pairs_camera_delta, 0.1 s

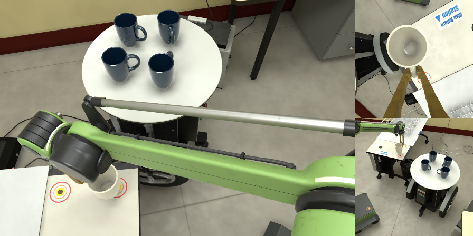R -276 164 804, 1 51 86, -20 84 -50, 10. Camera 1608, -1 -50 -86

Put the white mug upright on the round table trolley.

position x=+23 y=-25 z=+3 rotation rx=-0.1 ry=-2.0 rz=-4.6 grip=-10
